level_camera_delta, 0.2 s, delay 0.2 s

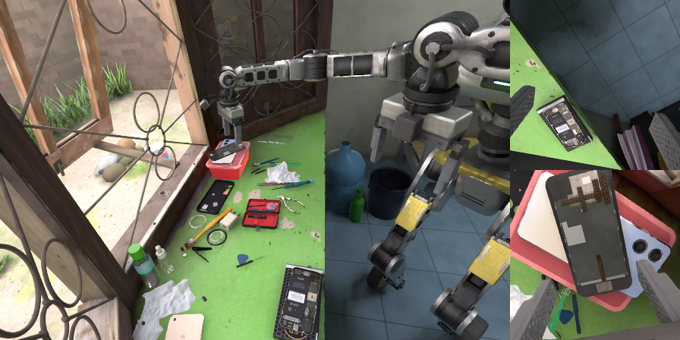R -128 459 837, -6 100 -4, -52 0 85, 77. L 239 302 375, 0 100 0, 54 0 -84, 110. Camera 586, -6 59 80, 99 10 0

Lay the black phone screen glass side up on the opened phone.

R495533502505499493500 L500500500
